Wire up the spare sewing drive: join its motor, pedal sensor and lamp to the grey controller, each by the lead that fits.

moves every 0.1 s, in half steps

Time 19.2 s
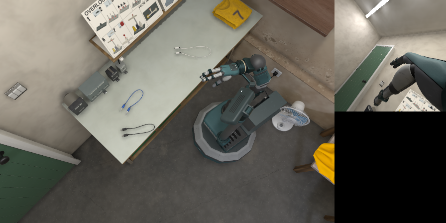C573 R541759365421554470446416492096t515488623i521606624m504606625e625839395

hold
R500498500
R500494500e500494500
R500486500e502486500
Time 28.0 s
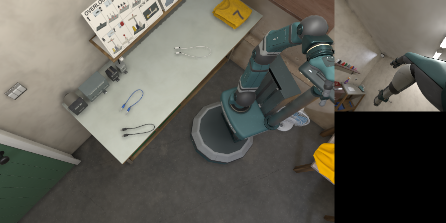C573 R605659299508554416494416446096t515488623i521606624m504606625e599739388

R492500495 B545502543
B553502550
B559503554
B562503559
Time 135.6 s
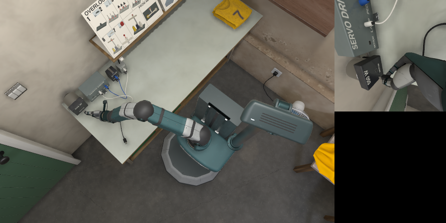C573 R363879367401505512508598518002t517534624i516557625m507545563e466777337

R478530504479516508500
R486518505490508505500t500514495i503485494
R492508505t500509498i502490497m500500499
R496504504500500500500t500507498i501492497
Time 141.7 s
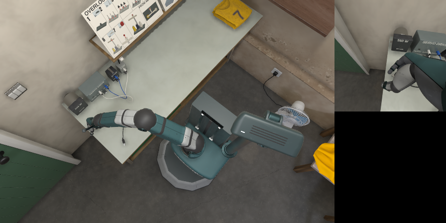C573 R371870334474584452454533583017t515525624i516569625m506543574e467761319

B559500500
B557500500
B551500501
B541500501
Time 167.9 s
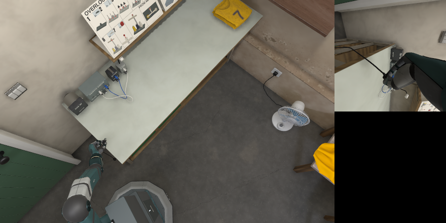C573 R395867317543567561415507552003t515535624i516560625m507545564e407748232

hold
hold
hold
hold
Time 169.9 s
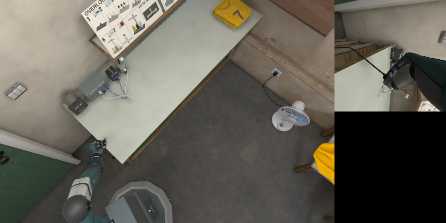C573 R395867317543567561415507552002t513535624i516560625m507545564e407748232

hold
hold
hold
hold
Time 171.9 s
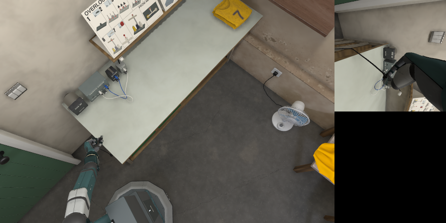C573 R395849317542567561415507552002t515536624i516560625m507545563e411741215

R496404502
R496400502
R498396502500500500500
R498396502
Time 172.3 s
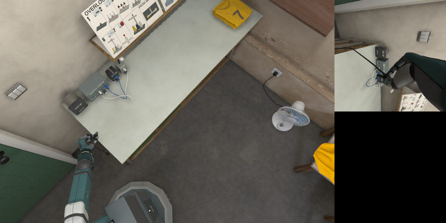C573 R394825318542567561414507551002t515536624i516560625m507545563e414738200

R496396504t501510497i502490497
R495402510500498500500t501509497
R495408516
R492418525t501511496i501489496
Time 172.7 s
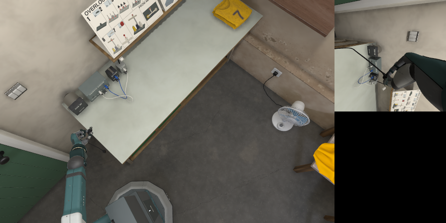C573 R393803319542567561414507551002t515536624i516560625m507545563e416738192

R489426533t501510497i501490497
R487438543t502512497i502488496
R484446551t502515495i503486495
R483454561t502517495i503484494
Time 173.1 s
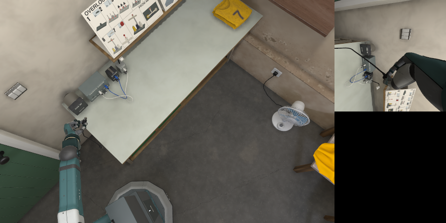C573 R390789328541567561414507550001t515536624i517560625m507545563e414738199

R481462571t502518494i502482493
R478474579502498498500t502520492i502480491
R476482582
R476488578t503520492i504480492
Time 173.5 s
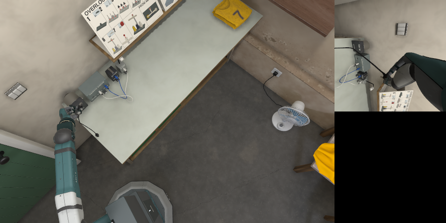C573 R385782345541567562414508550001t514536624i516559625m507545563e410741215

R479492571
R481492561
R484492553
R487494545
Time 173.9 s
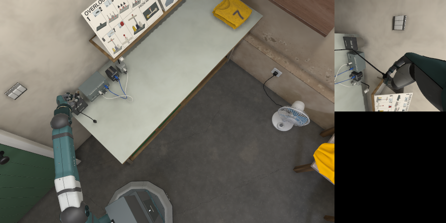C573 R381781359541567562413507550000t514537624i519559625m507545563e407747229

R489496537
R492496525
R495496516t503516494i500483493
R498498506500500500500t503510497i499489496
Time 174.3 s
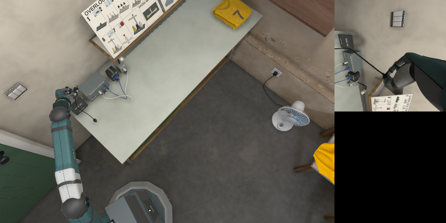C573 R380780366541567562413507549000t514537624i518559625m507545563e405751236

R498500502t503508498i499491497
hold
hold
hold
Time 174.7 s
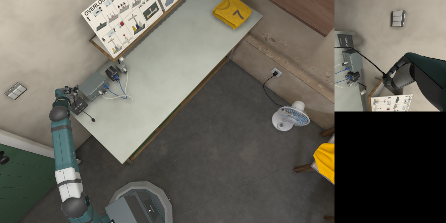C573 R379780366541567562413507549002t516535625i516559625m507545563e405751236

hold
hold
hold
hold
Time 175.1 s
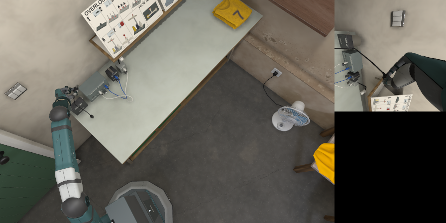C573 R379780366541567562413507549002t516535625i516559625m507545563e405751236

hold
hold
hold
Rt500510497
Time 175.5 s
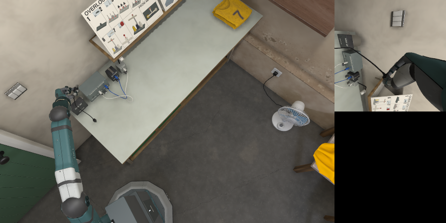C573 R379780366541567562413507549002t516535625i516559625m507545563e405751236

hold
hold
hold
hold
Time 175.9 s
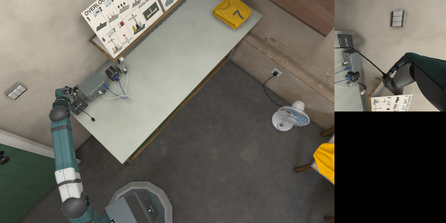C573 R379780366541567562413507549002t515535625i516559625m507545563e405751236

hold
hold
hold
hold
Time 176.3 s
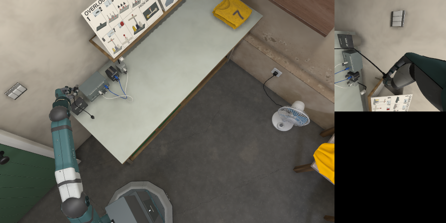C573 R379780366541567562413507549002t515535625i516559625m507545563e405751236

hold
hold
hold
hold
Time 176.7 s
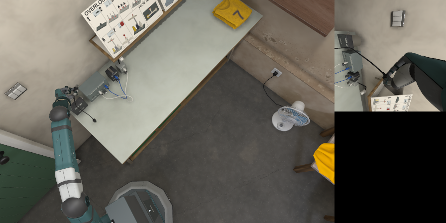C573 R379780366541567562413507549002t515535625i516559625m507545563e405751236

hold
hold
hold
hold
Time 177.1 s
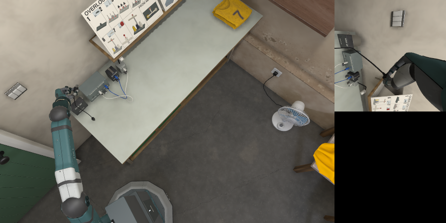C573 R379780366541567562413507549002t515535625i516559625m507545563e405751236

hold
hold
hold
hold
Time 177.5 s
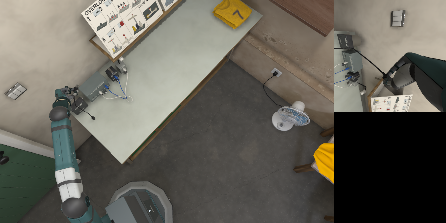C573 R379780366541567562413507549002t515535625i516559625m507545563e405751236

hold
hold
hold
hold
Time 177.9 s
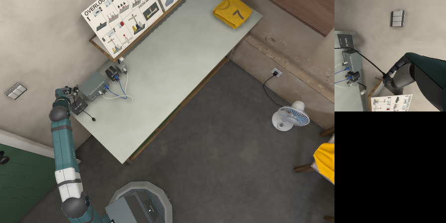C573 R379780366541567562413507549002t515535625i516559625m507545563e405751236

hold
Rt499510497
hold
hold
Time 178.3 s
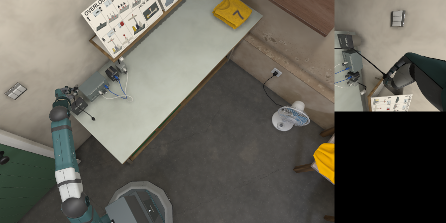C573 R379780366541567562413507549002t514535624i516560625m507545563e405751236

hold
hold
B500500499
B500500492
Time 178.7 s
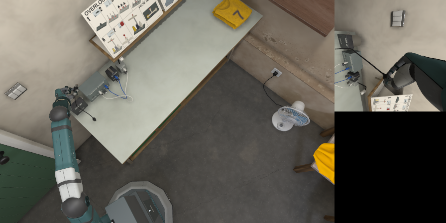C573 R379780366541567562413507549002t514536624i516560625m507545563e405751236

B500500478
R502500500 B500500462
R504500500 B500500449
Rt502510497 B500500440
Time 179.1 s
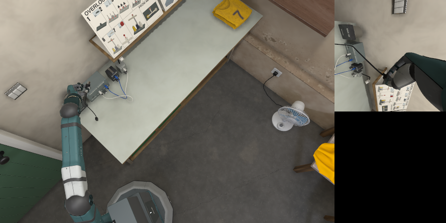C573 R398780370547567557419507558002t514536624i516560625m507545563e409751239

B500500433
R500500500 B500500430
B500500432
B501500437
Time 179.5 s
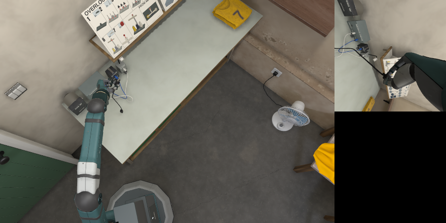C573 R434780373558567546433507574002t514536624i516560625m507545563e418751242

B501500444
B500500456
B500500470
R500500500 B500500486
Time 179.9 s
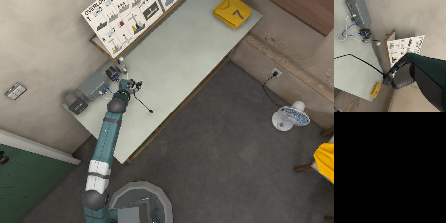C573 R458780371564567538444507582002t514536624i516560625m507545563e424751243

R494498500
hold
hold
R502500500
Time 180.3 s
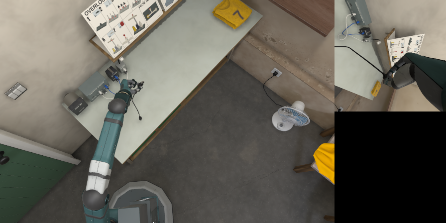C573 R458780371564567537444507583002t514536624i516560625m507545563e424751243

hold
hold
R498506498
R494516496
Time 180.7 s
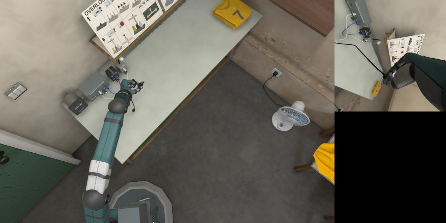C573 R458780371564567537444507583002t514536624i516560625m507545563e424751243

R488526493500498500500t502509497i501492498
R483534489i501493498
R471542480500498502500t502508498
R458548471500498504500t501507498
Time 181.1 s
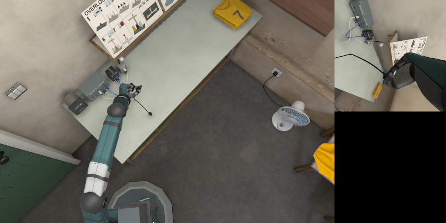C573 R454788368563567538443507582002t515536624i515560626m507545563e422748239

R445548464500496506500t501508498i502491498
R435544457499496508500t501510497i502490497
R428540450499496510500t501511496i502488496
R424540448497496510500t501513495i501487495
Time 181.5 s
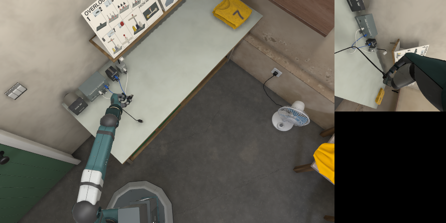C573 R441798359558571540440503580002t515536624i516560626m507545563e418744229

R423544452497496512500t502514495i502486495
R425550460497496512500t502516494i503485494
R428558468497496512500
R432566475497498514500
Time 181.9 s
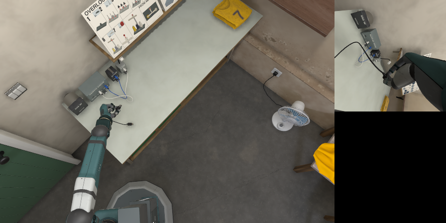C573 R425809350551576541438499578001t515536624i517559625m507545563e415741223

R433572481497498514500t502515495i501485495
R435576485497500514500
R437580487497500516500
R439582487495500516500
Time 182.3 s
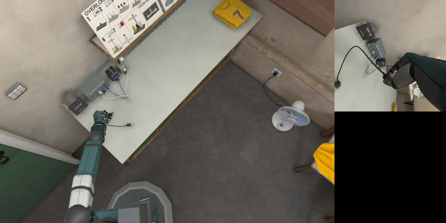C573 R411826346542582540438494578001t515536624i516560625m507545563e413742226

R443582490495502516500
R449584490495504516500
R453586490495506516500
R459588491495506518500
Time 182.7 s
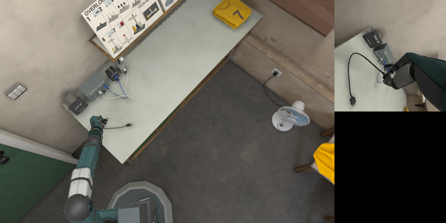C573 R399845344533588535441490580001t515536624i516560625m507545563e410746235

R464588493495508518500
R470588494495508516500
R474584494495508514500t501513496i502487495
R478578496497508514500t501508498i501491497
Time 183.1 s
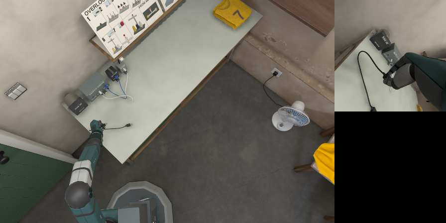C573 R393865342525592529448487584001t515536624i516560625m507545563e407753246

R484568499497508510500t501506498i501493498
R490562499497506508500t501507498
R494550500498504506500m500500501
R496540500500502504500
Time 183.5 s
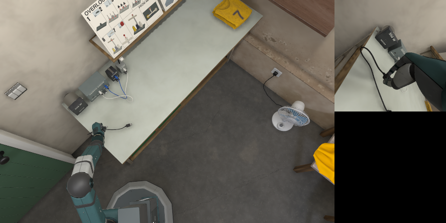C573 R390879342520594526453486587002t515535624i516560625m507545563e405760255

R496526500500502504500
R498516498
R500508500
hold
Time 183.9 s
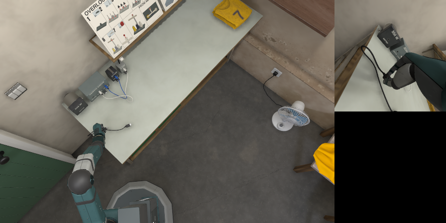C573 R390883342519595526454485588002t515535624i516560625m507545563e404762257

R500500500
hold
R500500500500500500500
R500500500
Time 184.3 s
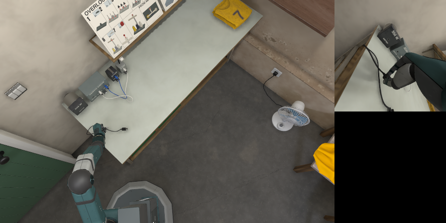C573 R390883342519595526454485588002t515535624i516560625m507545563e404762258

hold
hold
R494500506
R487502515500496500500t501506498i501494498m500500501
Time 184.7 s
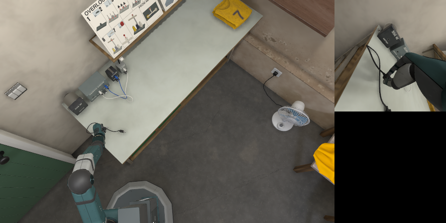C573 R389883342519595526454485588002t515535624i516560625m507545563e404762258

R476506526500494498500t501504499i501495499m500500502
R467510536502492498500i501496499m500500503
R463510543502492496500
R460510545502492496500m500499502
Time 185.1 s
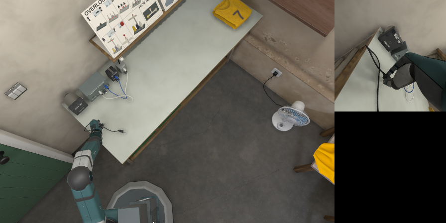C573 R383885350520594528449486585003t515535624i516560626m507544566e401767262

R461512541502492498500
R465514535502492498500
R474516526502494498500
R485518515
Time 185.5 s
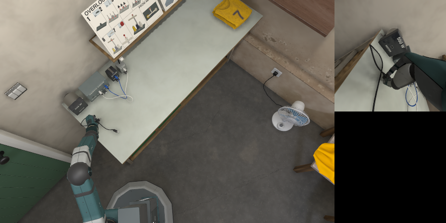C573 R376888358520593530444486582002t515535624i516560626m507544567e398774266

R494518506
R498518502
R498514500
R498510500502498498500
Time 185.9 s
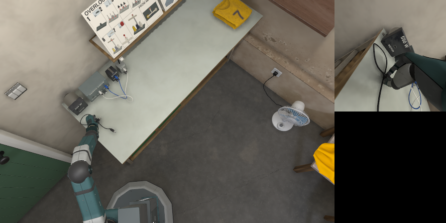C573 R375892359520593530444485582002t515535624i516560626m507544567e397777268

R500508498504494494500
R500506496509488489500
R498508496518478479500
R496508494528472472500
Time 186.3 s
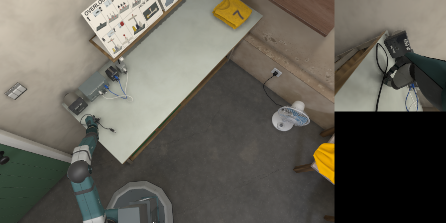C573 R375892359525588540435485574001t515536624i516560626m507544567e396777268

R499508492534470469500
R499510490539470465500
R499510492543474467500
R499510492542480471500
